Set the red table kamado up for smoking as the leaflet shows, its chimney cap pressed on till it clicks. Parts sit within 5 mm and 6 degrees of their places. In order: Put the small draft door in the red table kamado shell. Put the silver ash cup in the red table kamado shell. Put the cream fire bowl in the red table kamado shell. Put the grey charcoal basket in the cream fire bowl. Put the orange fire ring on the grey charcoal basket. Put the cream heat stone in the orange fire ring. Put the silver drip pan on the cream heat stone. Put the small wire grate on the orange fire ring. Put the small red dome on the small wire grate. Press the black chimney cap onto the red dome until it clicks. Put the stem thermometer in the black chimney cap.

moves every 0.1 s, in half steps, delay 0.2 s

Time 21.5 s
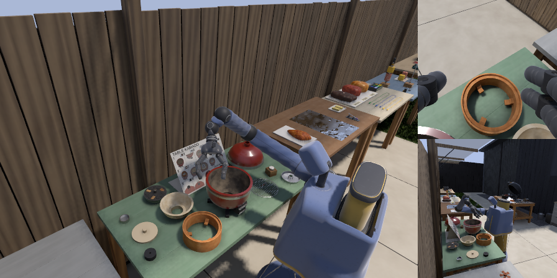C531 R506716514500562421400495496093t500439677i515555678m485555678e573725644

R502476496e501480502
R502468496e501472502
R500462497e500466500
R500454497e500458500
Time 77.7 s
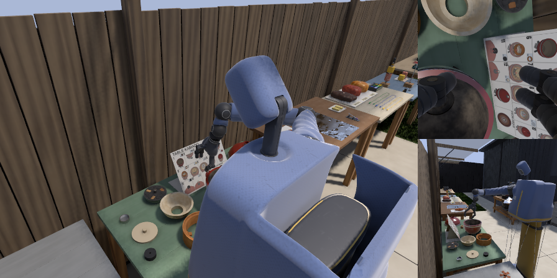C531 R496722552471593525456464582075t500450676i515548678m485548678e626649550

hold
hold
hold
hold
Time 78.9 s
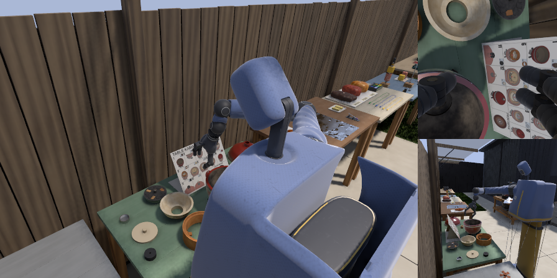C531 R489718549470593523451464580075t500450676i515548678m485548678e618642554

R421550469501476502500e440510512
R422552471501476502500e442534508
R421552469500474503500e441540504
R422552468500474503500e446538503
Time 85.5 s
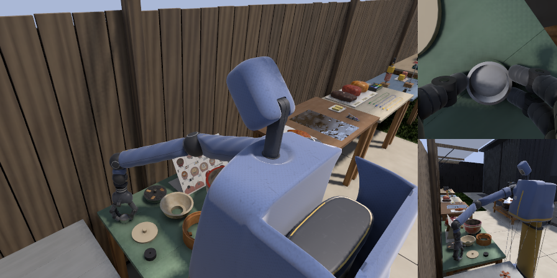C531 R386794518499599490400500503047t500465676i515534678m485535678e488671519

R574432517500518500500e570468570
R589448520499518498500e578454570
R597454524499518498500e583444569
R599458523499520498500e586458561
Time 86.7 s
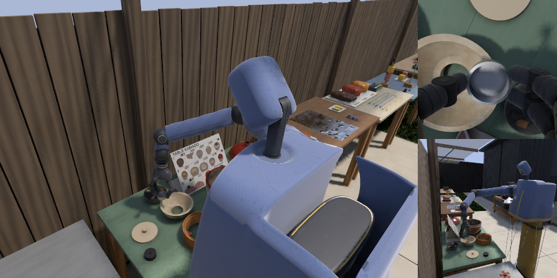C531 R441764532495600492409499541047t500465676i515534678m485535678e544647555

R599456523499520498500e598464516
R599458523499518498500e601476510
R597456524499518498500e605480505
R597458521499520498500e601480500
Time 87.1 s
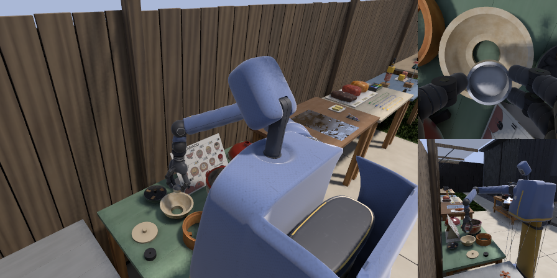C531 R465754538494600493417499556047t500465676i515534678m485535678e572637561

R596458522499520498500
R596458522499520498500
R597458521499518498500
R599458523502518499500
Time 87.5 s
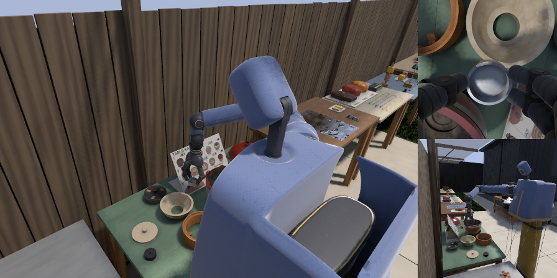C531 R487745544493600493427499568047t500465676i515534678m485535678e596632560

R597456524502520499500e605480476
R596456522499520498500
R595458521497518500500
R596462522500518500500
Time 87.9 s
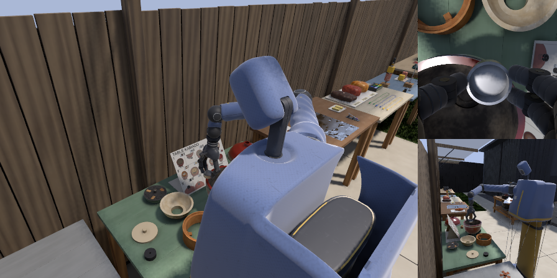C531 R509736549492600495438499578047t500465676i515534678m485535678e620628554

R600476521499520498500e600492457
R595496521499520498500e588498459
R572532516500516500500e564510468
R543564509500510500500e532520482
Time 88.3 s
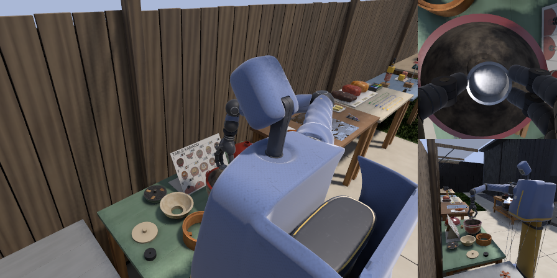C531 R530731555491599495450500586047t500465676i515534678m485535678e642626545

R518562503e511518494
R504544499e502512499
R500520497
hold
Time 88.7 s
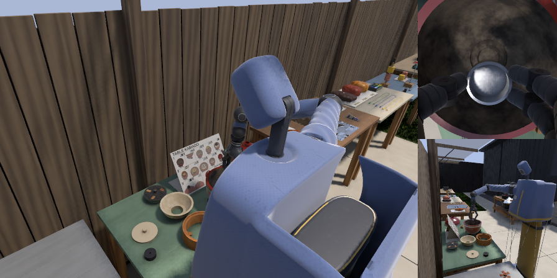C531 R536743557491599495454500589047t500465676i515534678m485535678e646629543

hold
hold
hold
hold
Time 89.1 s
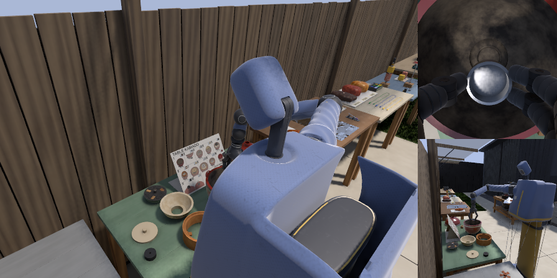C531 R536745557491599495454500589047t500465676i515534678m485535678e646630543

R497498497
R497496497
R497496497
hold
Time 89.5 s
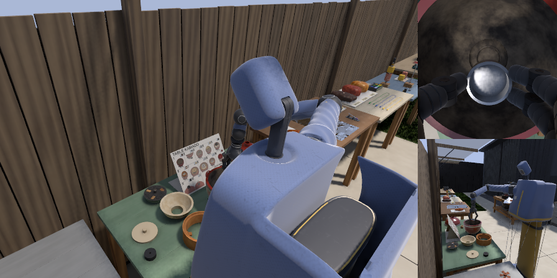C531 R536745557491599495454500589047t500465676i515534678m485535678e646630543

hold
hold
R499516496
R497538497500502500500
R496560498
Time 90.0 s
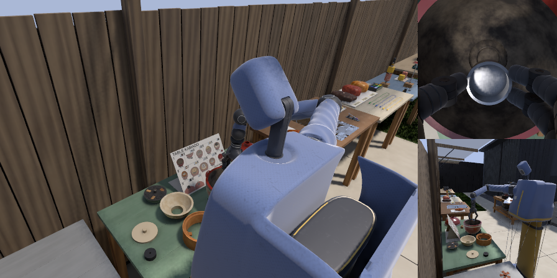C531 R536745557490599495454500589047t500465676i515534678m485535678e646630543

R496576498
R499582496500500503500
R500580497e488522504
R502578496
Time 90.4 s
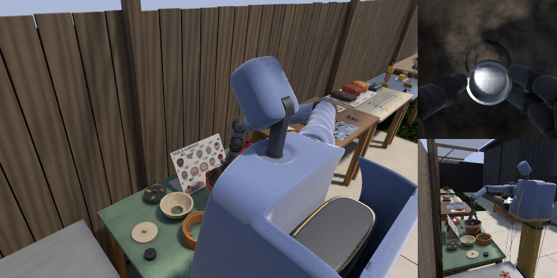C531 R535763557490599495454500589047t500465676i515534678m485535678e642636545

R500576497
R500570497
R502558499
R500542497
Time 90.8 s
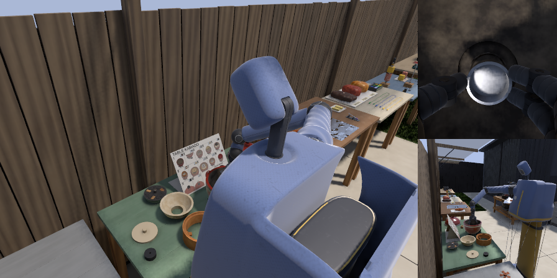C531 R535780557490599494454500589047t500465676i515534678m485535678e637642547

R501528494
R500520497e490506503
R502516499t500509498i500493499m500492499
R499508498t500503500i500498500m500497500
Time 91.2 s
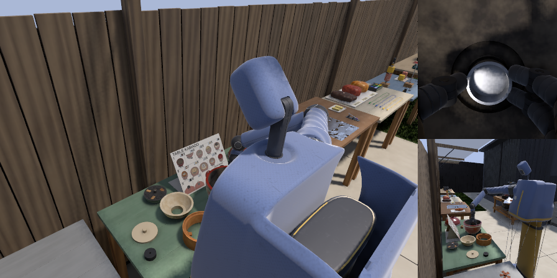C531 R535789557490599495454500589047t500465676i515534678m485535678e635645547

Rt500499500i500501500m500501500
R500496497t500498500i500502500m500502500
Rt500497500i500503500m500503500
Rt500496500i500504500m500504500
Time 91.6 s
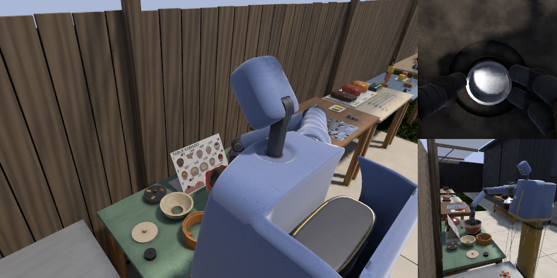C531 R535790557489599495454500589050t500463677i515536678m485537678e634645547

Rt500493500i500507500m500507500
Rm500505500
Ri500504500
hold
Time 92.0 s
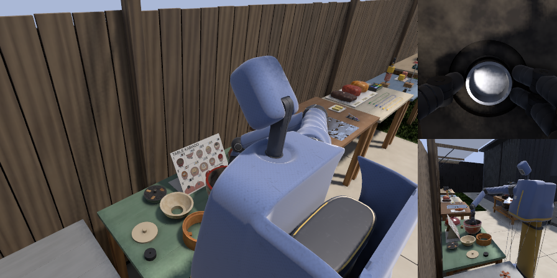C531 R535790557489599495454500589062t500457677i515542678m485542678e634645547

hold
hold
hold
hold
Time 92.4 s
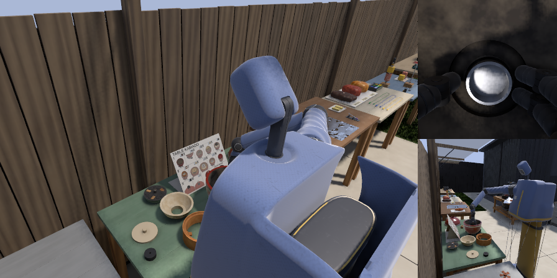C531 R535790557489599495454500589064t500456677i515543678m485543678e634645547

R502496496
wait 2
Rt500499500
hold
R500494497t500495500i500504500m500504500
R500476497t500485500i500512500m500512500
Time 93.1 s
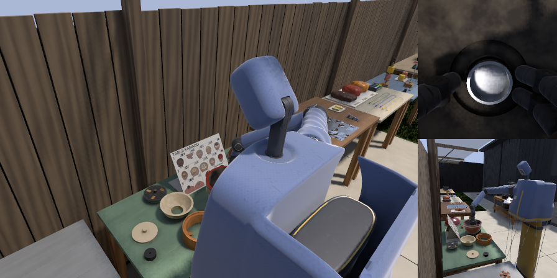C531 R535790557489599495454500589064t500456677i515543678m485543678e635645547

R500452497t500473499i500520500m500520500
R499424498t500473499i500525500m500525500
R499404498t500474500i500527500m500523500
R499392498t500476500i500523500m500525500e522464492
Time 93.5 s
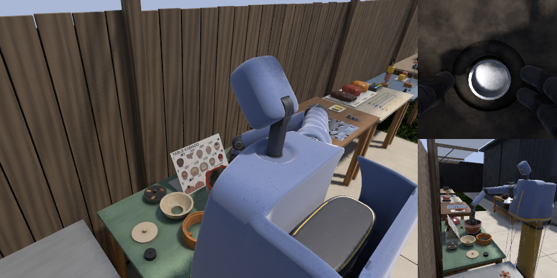C531 R535783557489599495454500589096t500438677i515557679m485557679e638642546

R497390497t500486502i500519500m500521500e522464492
R491392495500494500500t500491500i500512499m500514499e516464495
R480400491503488500500t500496500i500507499m500506499
R460420483504478502500t500497499
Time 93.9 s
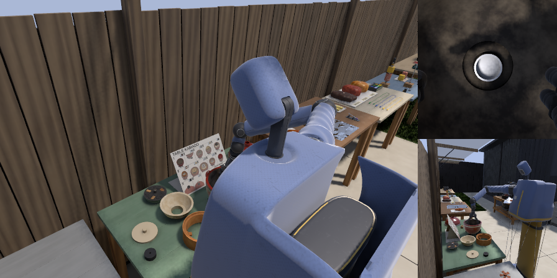C531 R535763557489599495454499589149t500412677i515583679m485584679e643635544

R441442476508468504500i500502500
R423466470509464505500m500501500
R417482467509464505500
R417492465511464504500e440500528
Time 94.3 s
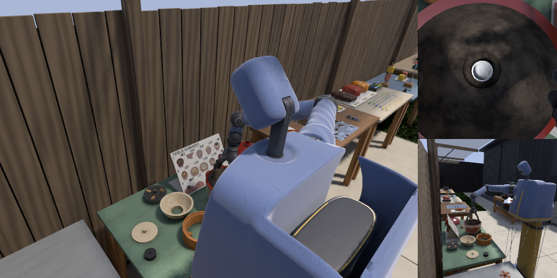C531 R527746554487599498441494580152t500408677i515590678m485590678e641631546

R418492466512466505500e436496526
R418492466512466505500
R420492465512466505500
R418492463512464505500
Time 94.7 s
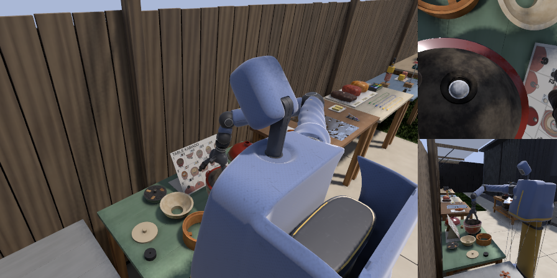C531 R509743547484599502422486561152t500408676i515591678m485591678e626630552

R418492466513464503500
R417492467513466503500
R415494466511466501500e419496517
R418500466510464500500
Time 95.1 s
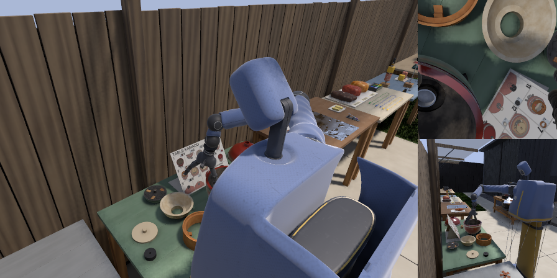C531 R488742539479598507408478532152t500408676i515591678m485591678e605632558

R421512466509464498500
R439538473506470498500
R459554482504476499500
R481554490503486500500e479528499
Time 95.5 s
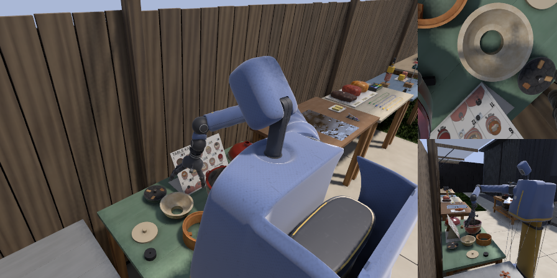C531 R472744533478597508403478508152t500408676i515591678m485591678e589632560

R495542494
R500520497
R502506496
hold
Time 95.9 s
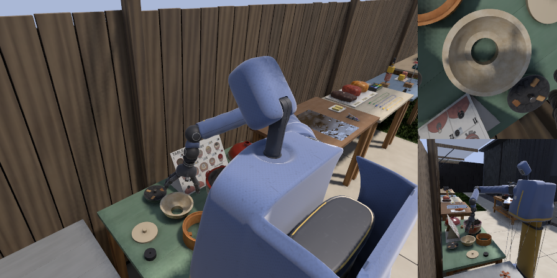C531 R466755531479597507402479496152t500408676i515591678m485591678e581638561

hold
hold
Rt500496498i500504498m500504498
Rt500487491i500514492m500514492
Rt500478484i500522486m500522486
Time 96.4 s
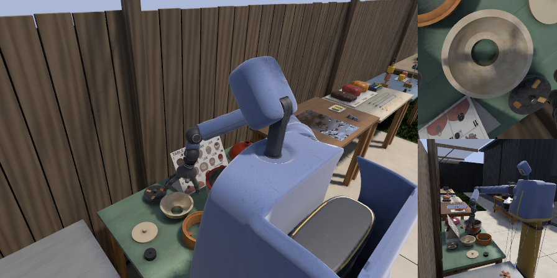C531 R466756531478597507402478496152t500408676i515591678m485591678e581638560

Rt500476483i500522486m500522486
Rt500483487i500517488m500517488
Rt500492493
hold
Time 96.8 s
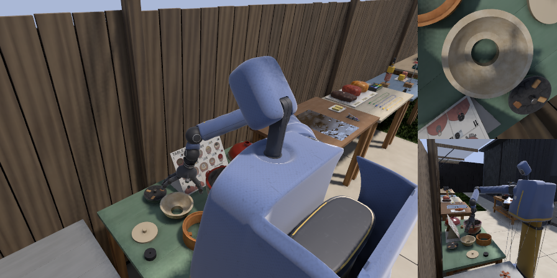C531 R467756531478597507402478496152t500385661i515612665m485612665e582638560

Rt500500499
R499500498
R492516499496500495500
R483536501491500489500
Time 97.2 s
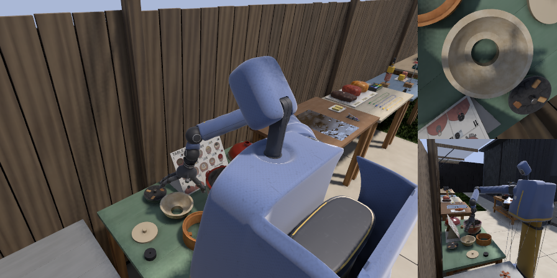C531 R466756531478597507402478496152t500381656i515619660m485619660e581639560

R471560506488500482500
R467578507484498477500
R468580505484498480500e413538488
R478570505487500485500e430534487
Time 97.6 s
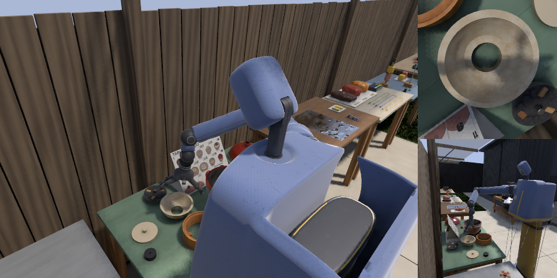C531 R462767532488599499401488497152t500381656i515619660m485619660e567645559

R490556500e460534489
R499548498e484530493
R503540497
R500532497
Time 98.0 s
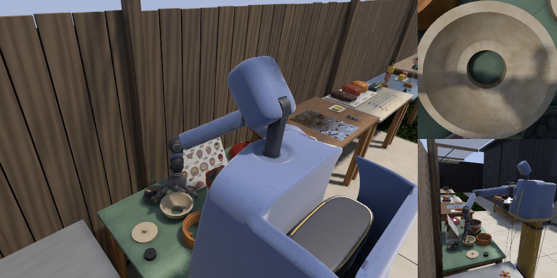C531 R458782533498600491400498497152t500381656i515619660m485619660e557651557

R499516498
hold
hold
Rt500504504i500495503m500495503
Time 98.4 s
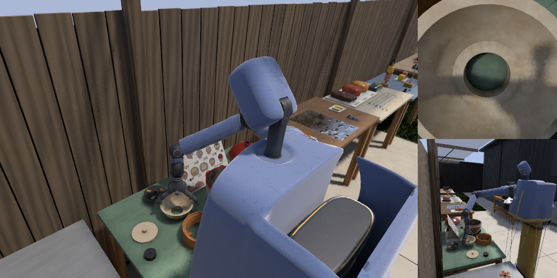C531 R458788533498600492400497497152t500381656i515619660m485619660e556654557

Rt500505505i500494503m500494503
Rt500505505
Rt500506505i500495503m500495503
Rt500506505i500495503m500495503
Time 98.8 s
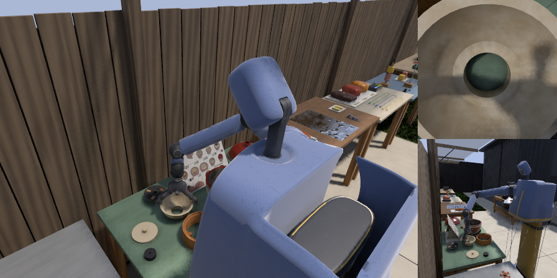C531 R458788533497600492400497497152t500384659i515615662m485615662e556654557

Rt500506505i500495503
Rt500505504i500495504m500495504
Rt500501501i500495504m500500501
hold
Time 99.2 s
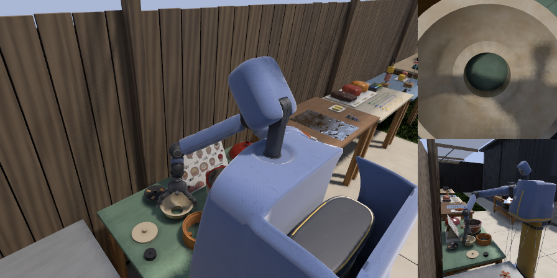C531 R458788533497600492400497497152t500390665i515609665m485610665e556654557

Rt500506503i500498501m500496502
Rt500514507i500493503m500489505
Rt500522511i500486506m500483508
Rt500522510i500484507m500483508
Rt500521510
R497500497m500483508
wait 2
R497494497
R499488496
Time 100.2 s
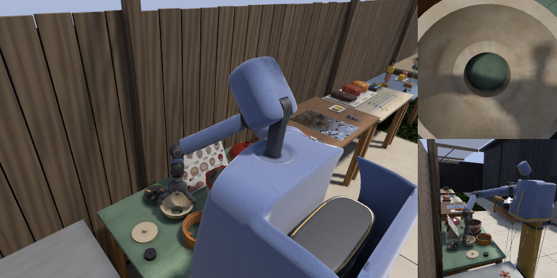C531 R459788533497600492400497497152t500394667i515606667m485608666e556654557

R499484496
R499476498
R499468498
R500466497
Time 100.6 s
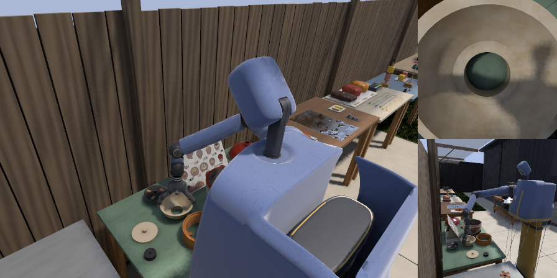C531 R458787533497600492400497497152t500395668i515606667m485607667e557654557

R499468498t500514506i500492504
R497462500t500523509i500482509m500482509
R497454497i500483509m500483509
R499458496t500519506i500483508m500483508e498474504
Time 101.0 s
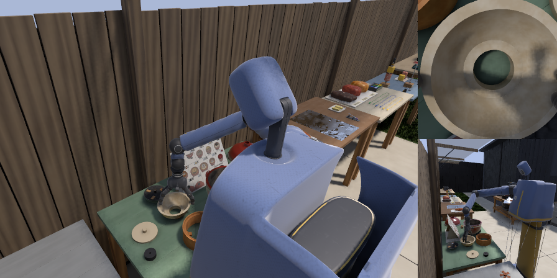C531 R458779533497600492400497497150t500416678i515589676m485589675e559650558

Rt500511501i500489504m500488504e494482502
Rt500484493i500506496m500505496
Rt500482493m500509495
Rt500489494i500509495m500508495
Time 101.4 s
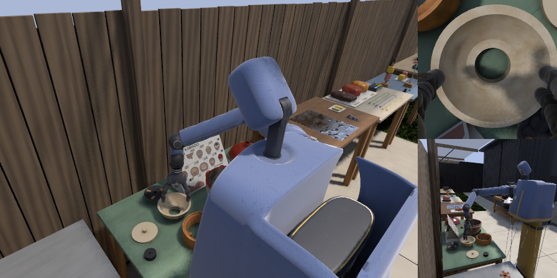C531 R458774533497600492400497497118t500433683i515573683m485573683e558646558

Rt500503498i500501498m500501498
Rt500509499i500497499m500497499
Rt500507500i500496500m500495500
R500496497t500503500i500496500m500495500
Rt500499500i500495500m500495500
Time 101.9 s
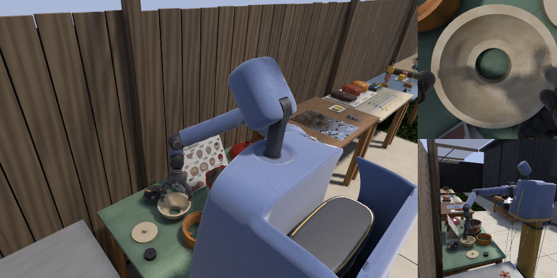C531 R458774533497600492400497497126t500427677i515577678m485575678e558646558

Rm500495500
Rt500500499i500495500m500495500
Rt500502500i500495500m500495500
Rt500503500i500495500m500495500
Rt500503500i500495500m500495500
Rt500503500i500495500m500494500
Rt500503500i500495500m500494500
Rt500503500i500495500m500494500
Rt500503500i500495500m500494500
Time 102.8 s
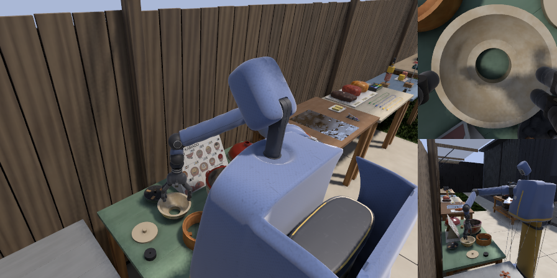C531 R458774533497600492400497497113t500430677i515567678m485565678e559646558

Rt500504500i500495500m500494500
Rt500504500i500495500m500494500
Rt500504500i500495500m500494500
Rt500504500i500495500m500494500
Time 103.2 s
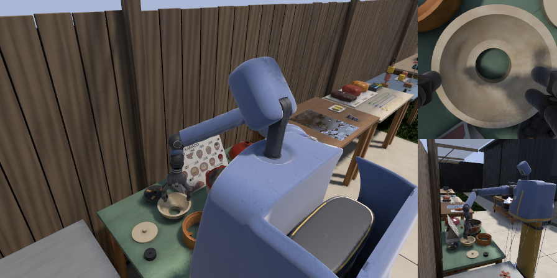C531 R458774533497600492400497497103t500434677i515561678m485558678e559646558

Rt500504500i500495500m500495500
Rt500505500i500495500m500495500
Rt500505500i500495500m500495500
Rt500505500i500495500m500495500
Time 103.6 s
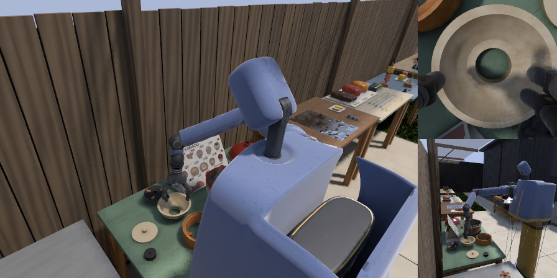C531 R458774533497600492400497497092t500438677i515555678m485552678e559646558

Rt500504500i500495500m500495500
Rt500504500i500495500m500495500
Rt500499500i500505500m500509500
Rt500490500i500515500m500519500
Rt500484500i500521500m500523500
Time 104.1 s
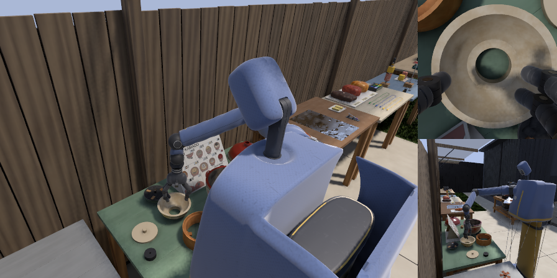C531 R458774533497600492400497497079t500445677i515549678m485545678e559646558

Rt500476500i500522500m500528500
Rt500473500i500525500m500528500
Rt500471496i500529496m500525497
Rt500475491i500530490m500526490
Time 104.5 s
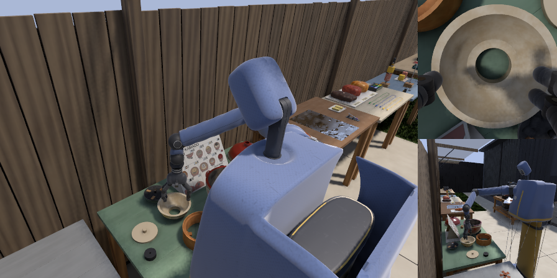C531 R458774533497600492400497497116t500430677i515568678m485568678e559646558

Rt500478486i500529484m500527485
Rt500482487i500524485m500525485
Rt500484487m500517489
hold
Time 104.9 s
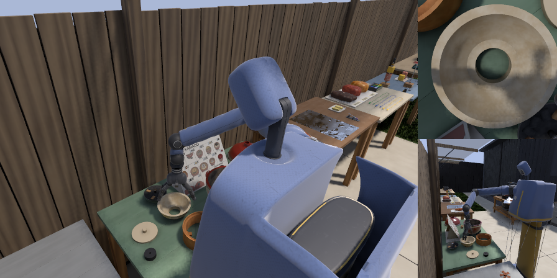C531 R458774533497600492400497497152t500394667i515607668m485606668e559646558

hold
hold
R491514495504500499500
R484530493507500496500
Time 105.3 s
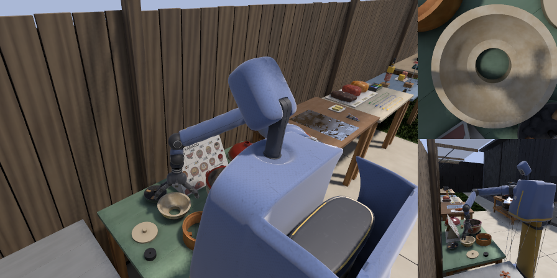C531 R458774533497600492400497497152t500381657i515618661m485618660e559646558

R482540491506500495500
R486542493506500498500
R495538497504500499500
R499534498
